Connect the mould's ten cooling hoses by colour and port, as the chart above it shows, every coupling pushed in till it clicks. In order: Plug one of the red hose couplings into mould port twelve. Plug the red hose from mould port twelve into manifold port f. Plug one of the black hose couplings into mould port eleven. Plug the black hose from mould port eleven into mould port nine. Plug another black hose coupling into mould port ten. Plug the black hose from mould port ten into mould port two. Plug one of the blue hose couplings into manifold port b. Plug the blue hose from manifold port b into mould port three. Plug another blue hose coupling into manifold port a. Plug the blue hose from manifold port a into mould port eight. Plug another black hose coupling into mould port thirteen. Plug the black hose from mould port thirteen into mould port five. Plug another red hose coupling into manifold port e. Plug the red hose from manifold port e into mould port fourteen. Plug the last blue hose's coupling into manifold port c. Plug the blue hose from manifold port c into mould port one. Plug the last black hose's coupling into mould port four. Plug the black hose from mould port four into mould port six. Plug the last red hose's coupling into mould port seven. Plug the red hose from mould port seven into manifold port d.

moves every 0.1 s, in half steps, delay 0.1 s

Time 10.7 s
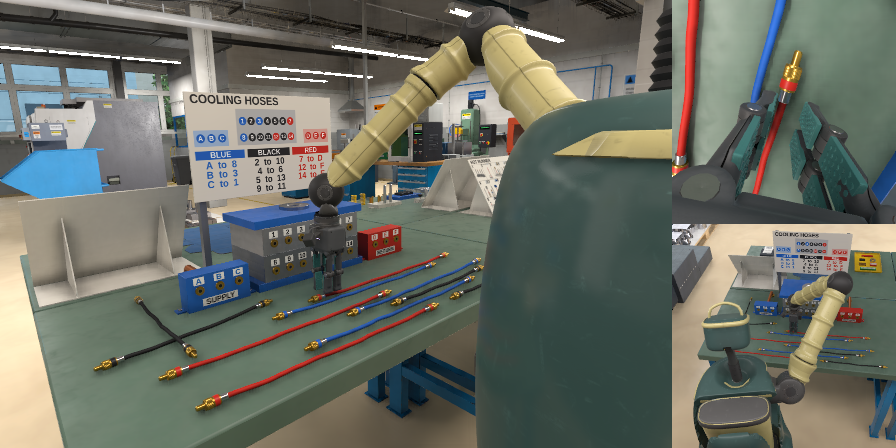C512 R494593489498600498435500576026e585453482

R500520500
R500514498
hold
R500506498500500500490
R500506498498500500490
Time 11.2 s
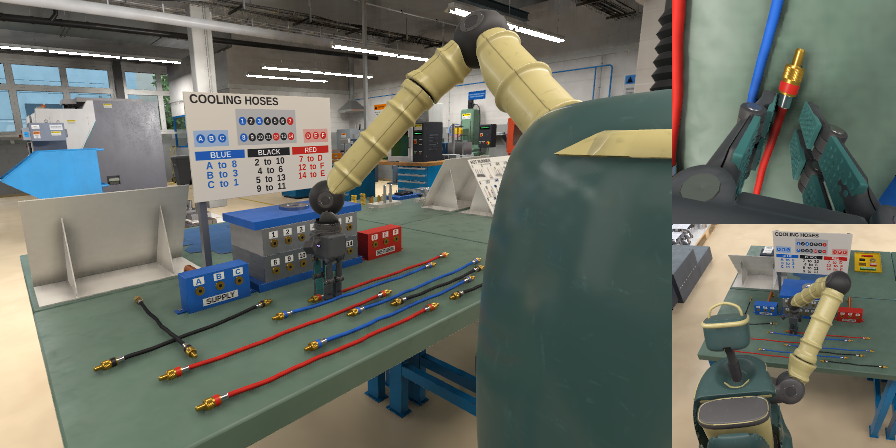C512 R495596489498600498435500576026e582455482

R498506500498500502490
R498504500498500502492
R498506500500500500492
R498504500500500500495
R498504500500500500495
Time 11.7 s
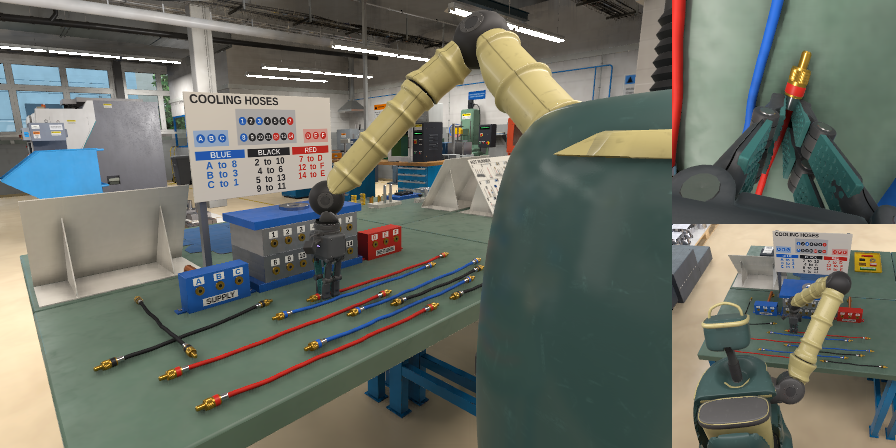C512 R495596489498600498435500576010e582455482

R500504500500500500495
hold
hold
R503488506500506500500
R505470511500516500500
R508460515500532500500
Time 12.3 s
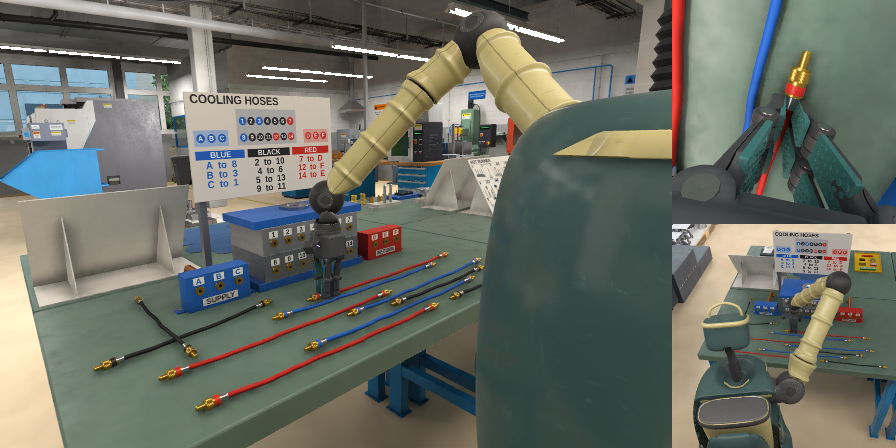C512 R495596490498600498437500577009e582454482

R512464515500544500500e513472478
R514470518500550500500e509472475
R517476524500552500500e505474473
R520482528500552498500e501476476
R522486528500550498500
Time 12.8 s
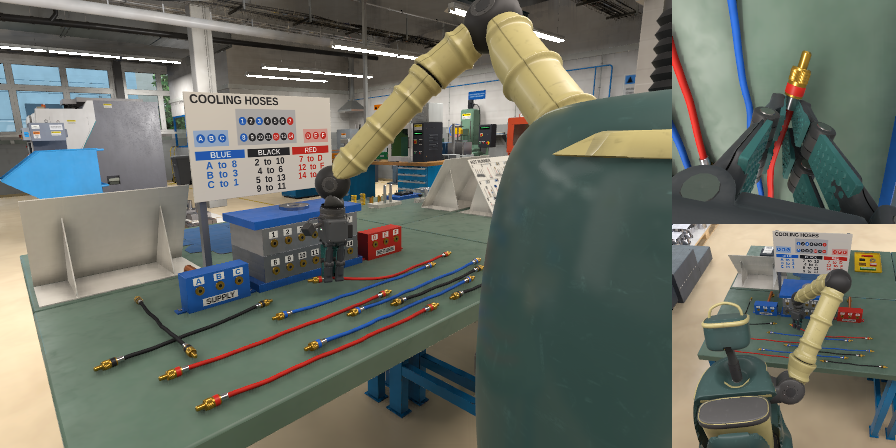C512 R499587496496600499476500597009e586446475

R522488528502550500500
R522490530502550500500
R524490529500552498500
R522490530500552498500
R522490530502552500500
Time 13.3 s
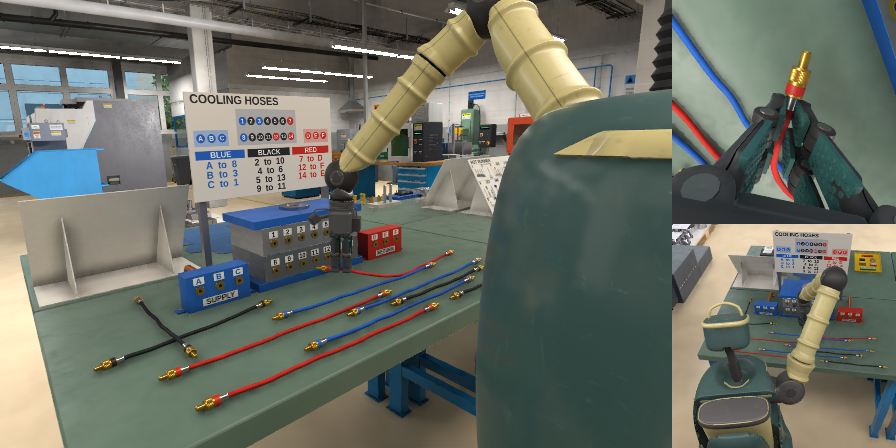C512 R504584503497600500518500598009e585442470

R522490530502550500500
R522492530500550500500
R520496532500550500500e489494489
R512502535500548498500
R502506536500542498500
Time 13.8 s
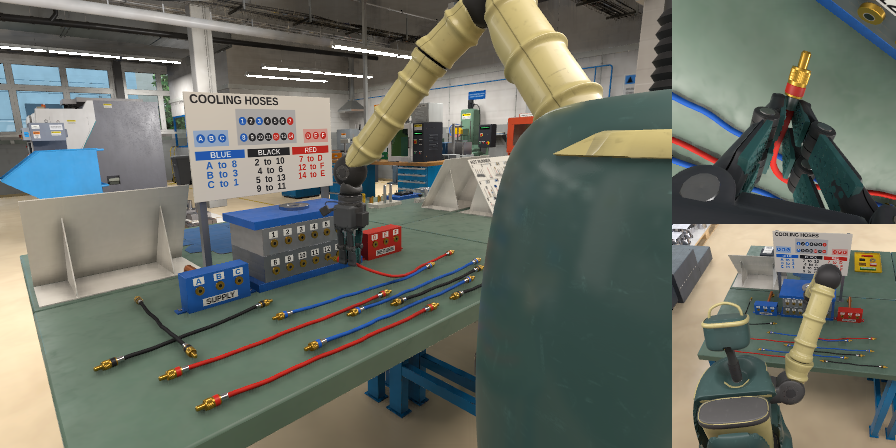C512 R510582512497600502565500576009e580438464

R492512531500524500500
R487514524
R494510513502500500500
R498502502502500500500
hold
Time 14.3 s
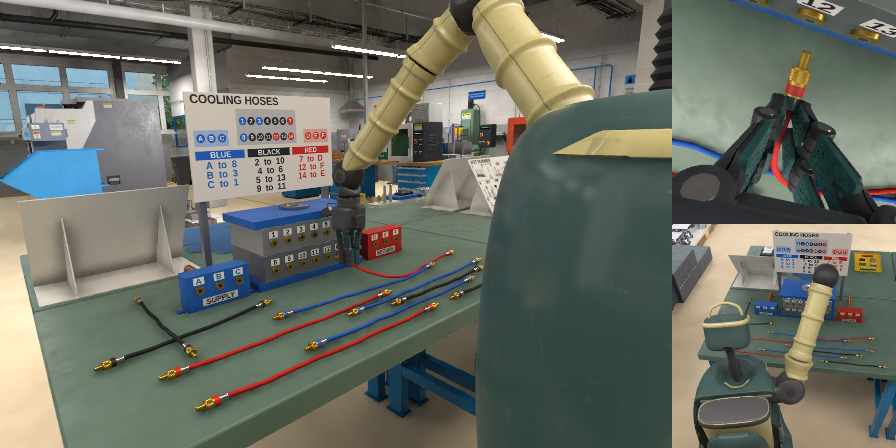C512 R509585519498600502576500565009e576441466

R500498498
hold
hold
hold
R495496505498500500500
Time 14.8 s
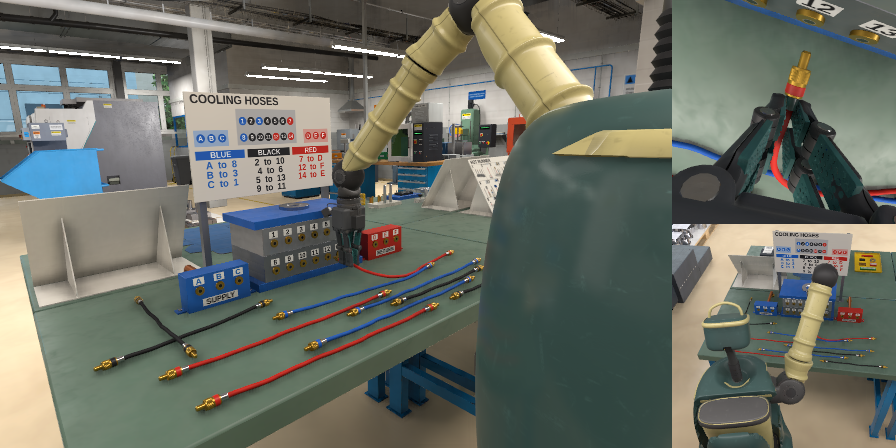C512 R509585519498600503576500565009e575441466

R491498511
hold
hold
hold
hold
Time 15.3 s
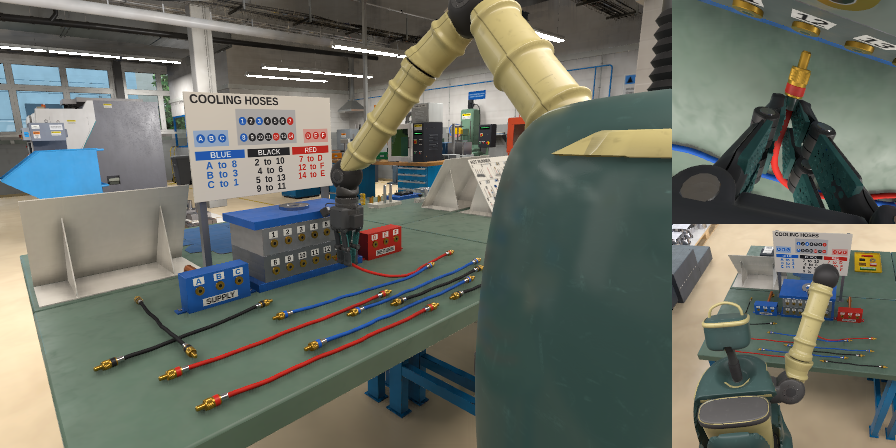C512 R508585520498600502576500565009e576442467

hold
R492502501
R486504500
R484504502
R489502505
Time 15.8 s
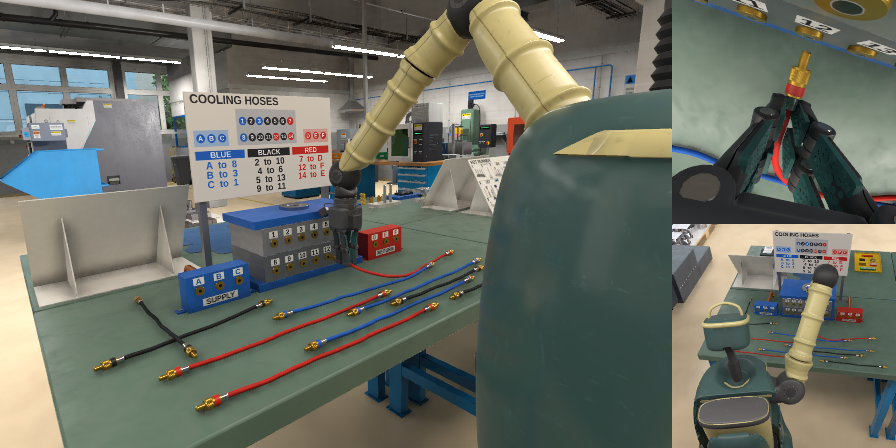C512 R506585520498600502576500565009e574443467

R493498509
R493498509
R491498509
R489500511
R488500514
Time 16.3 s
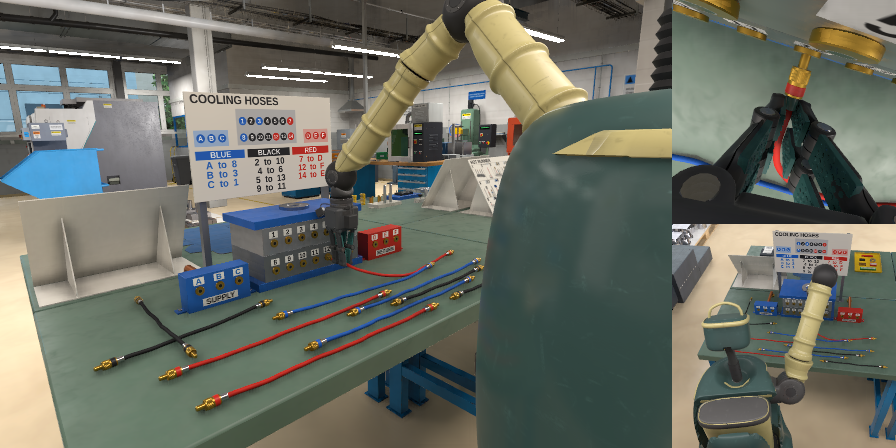C512 R504586522499600501576500565009e572444469

R488500514
R484500518
R480500521
R486500516
hold
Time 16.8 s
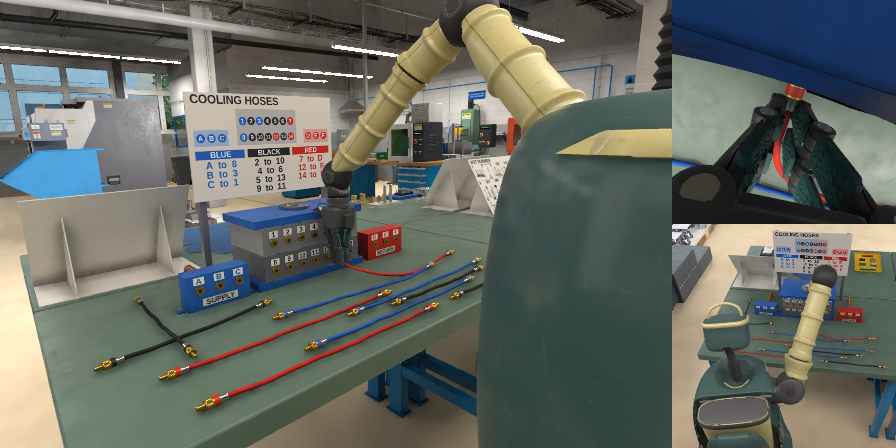C512 R502586524500600500576500565010e571446470

R495500507
R500500500
hold
hold
hold
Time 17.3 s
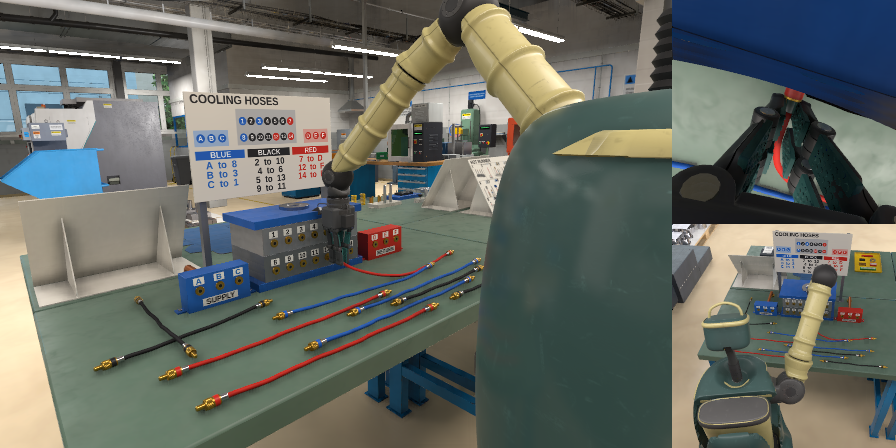C512 R502586524499600501576500565009e571445470

R498498498502500500514
R498498500502500500512
hold
hold
R506488497
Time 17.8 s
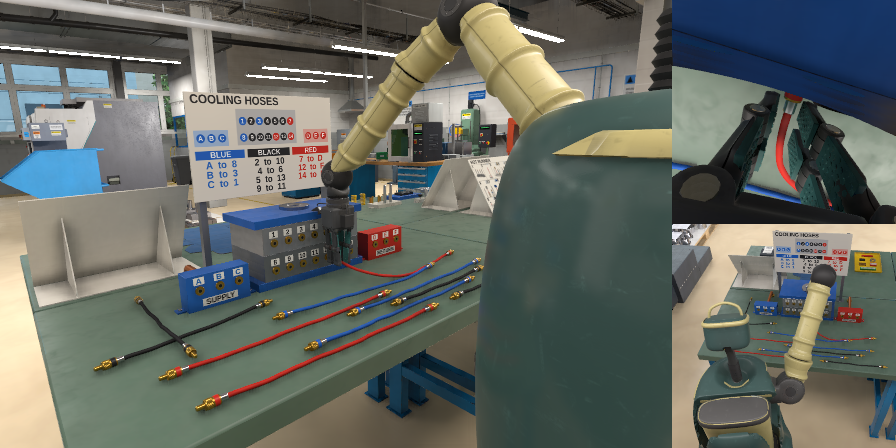C512 R502586525499600502576499565022e571445469

R511468493
R526456499500506500540
R548460510500518500540
R568478526500532500540e541482491
R585494538500540500524e540488497
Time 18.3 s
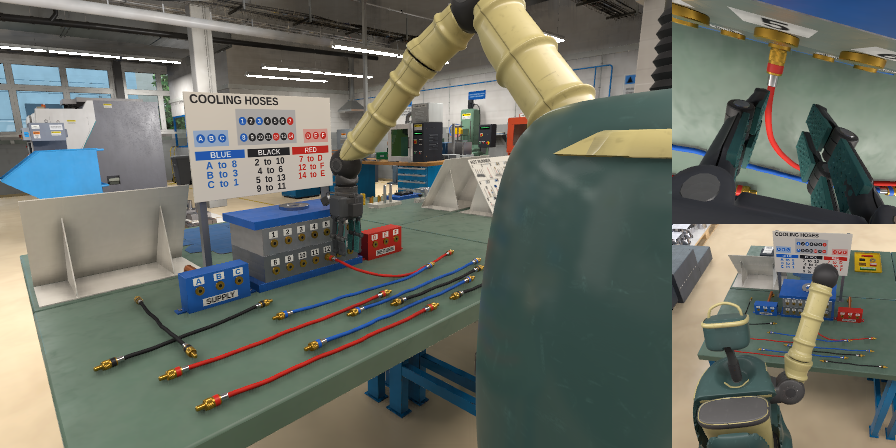C512 R509578526499600503582500558053e576440466

R594504545500546500500
R596508546500548500500
R598510546500546500500
R598512546500546498500
R599512548500548498500
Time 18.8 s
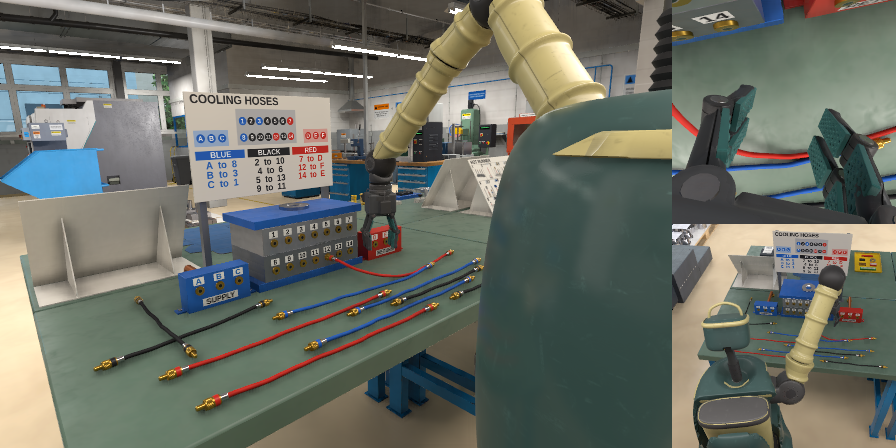C512 R535579538499600503598501519064e586439466

R596512546502546498500
R596510546502546498500e520506512
R596510546502546500500
R596512546502546500500
R596512546500546498500
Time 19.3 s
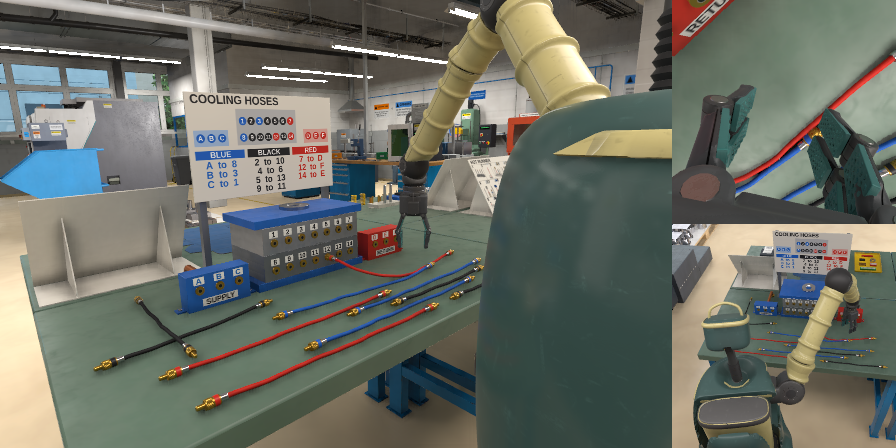C512 R561582551500600503597501475064e592440470

R592510545500546498500
R588508544502544498500
R577508535502536498500
R558506525502526498500
R536504516500518498500
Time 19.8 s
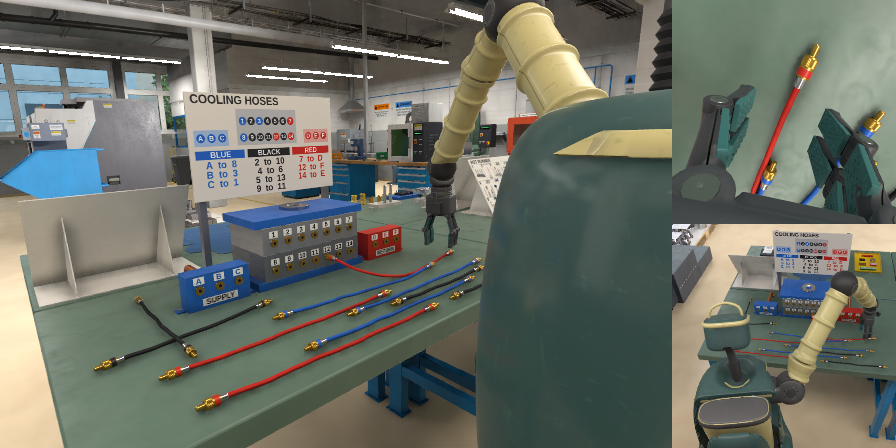C512 R584585562502600503581500441064e595444475

hold
hold
hold
hold
hold
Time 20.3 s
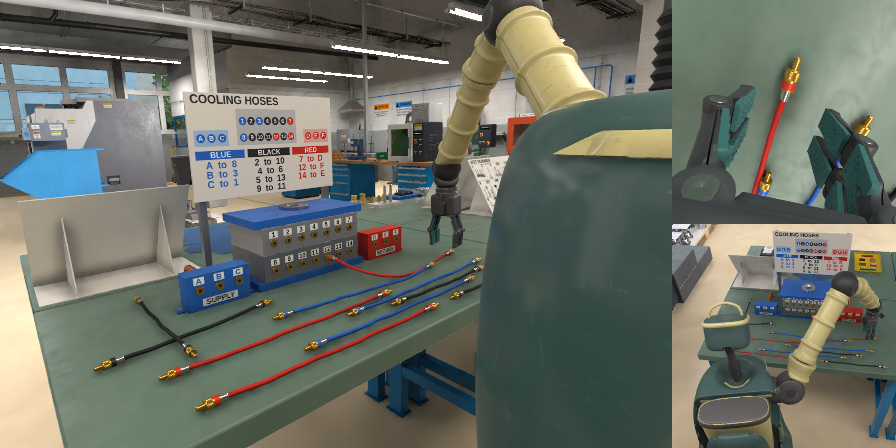C512 R587586564503600502577499436064e596446476

hold
R500498498
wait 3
R494514499502502500462
R488532498502506500500e496516515
R490540499e497520521
R496538500500502500500e495520521
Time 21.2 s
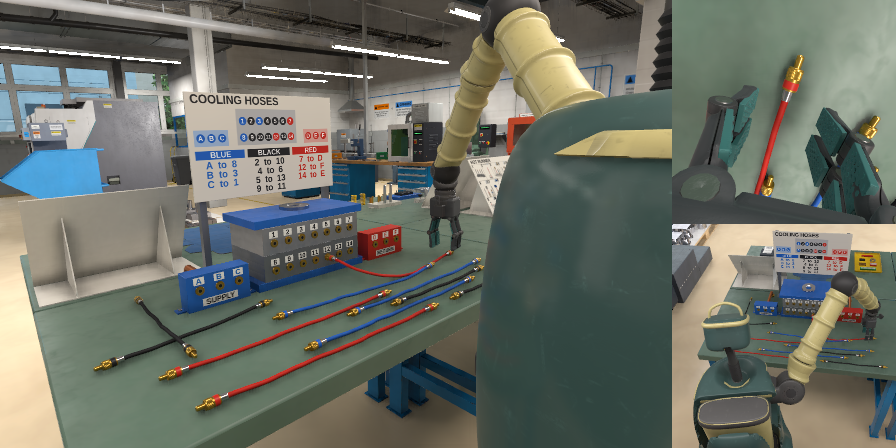C512 R585589564503600503576500435050e595447477

R500530498e496516515
R500520498e499512510
R500508498e501506506
Re500502502
hold
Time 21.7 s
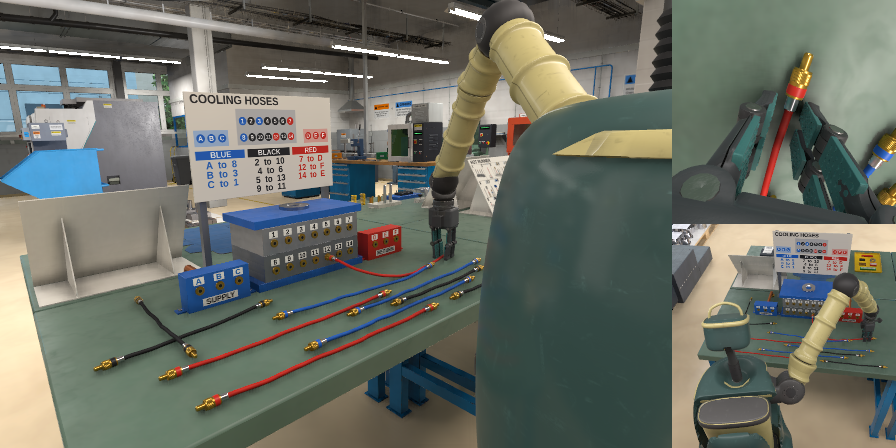C512 R585596564503600503575500434026e594451481

R500502498500500500490
R500502498500500500490
R500502498500500500490
R500500500500500500492
R500500500500500500493
